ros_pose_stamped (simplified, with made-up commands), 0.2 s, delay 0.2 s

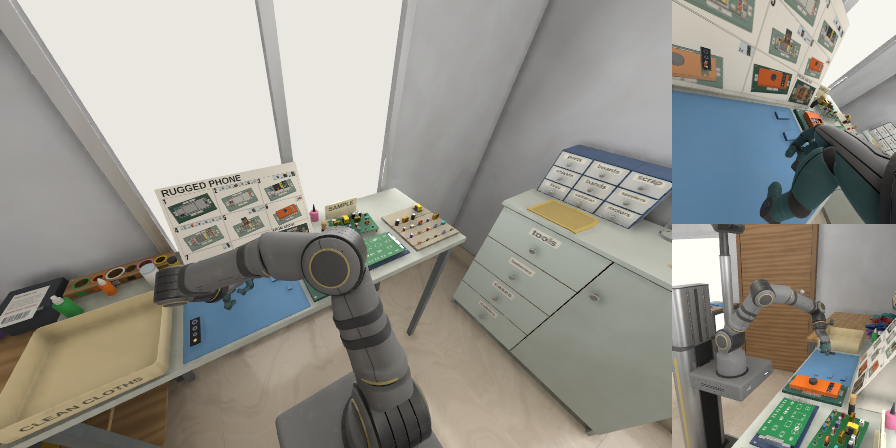R 443 188 901, 0 0 -100, 55 -83 0, 23, tips 13 14 90, 14 64 91, 5 37 62. Base. Camera 16 120 1441, 69 -35 -63, -46 -89 0
pose: {position: {x: 0.4429, y: 0.1884, z: 0.9007}, orientation: {x: -0.958, y: -0.287, z: 0.000, w: 0.002}}
gripper: {position: 0.0233}
thumb: {thumb_x: 0.0130, thumb_y: 0.0144, thumb_z: 0.0903}
index: {index_x: 0.0137, index_y: 0.0638, index_z: 0.0913}
middle: {middle_x: 0.0055, middle_y: 0.0368, middle_z: 0.0625}
base: {forward: 0.0000, left: 0.0000, turn_left: 0.000}

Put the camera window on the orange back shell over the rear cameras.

pose: {position: {x: 0.4317, y: 0.2842, z: 0.8866}, orientation: {x: -0.995, y: -0.103, z: -0.002, w: -0.001}}
gripper: {position: 0.0238}
thumb: {thumb_x: 0.0129, thumb_y: 0.0144, thumb_z: 0.0903}
index: {index_x: 0.0134, index_y: 0.0645, index_z: 0.0914}
middle: {middle_x: 0.0055, middle_y: 0.0369, middle_z: 0.0619}
base: {forward: 0.0000, left: 0.0001, turn_left: 0.000}
